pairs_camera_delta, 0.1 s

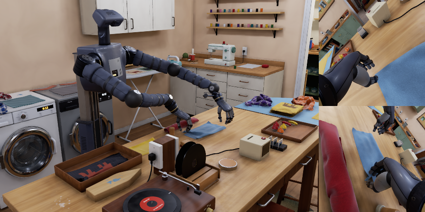R 153 144 1883, 2 96 27, 100 0 -6, 23, tips 15 28 124, 21 66 125, 4 66 125, -12 66 122, -28 68 109. L 412 97 1927, 2 95 30, -65 -22 73, 30, tips 15 -24 124, 21 -69 125, 4 -70 125, -12 -69 122, -28 -72 109. Base. Camera 734, -2 -95 -30

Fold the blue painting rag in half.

R: position x=+0 y=+2 z=+2 rotation rx=-0.5 ry=+0.0 rz=+0.0 grip=+1 thumb thumb_x=+0 thumb_y=+0 thumb_z=+0 index index_x=+0 index_y=+0 index_z=+0 middle middle_x=+1 middle_y=-1 middle_z=+0 ring ring_x=+0 ring_y=+1 ring_z=+0 little little_x=+0 little_y=+0 little_z=+0 | L: position x=+0 y=+0 z=+0 grip=+1 thumb thumb_x=+0 thumb_y=+0 thumb_z=+0 index index_x=+0 index_y=-1 index_z=+0 middle middle_x=+0 middle_y=+0 middle_z=+0 ring ring_x=+0 ring_y=+0 ring_z=+0 little little_x=+0 little_y=+0 little_z=+0 | base forward=+0 left=+0 turn_left=+0.0
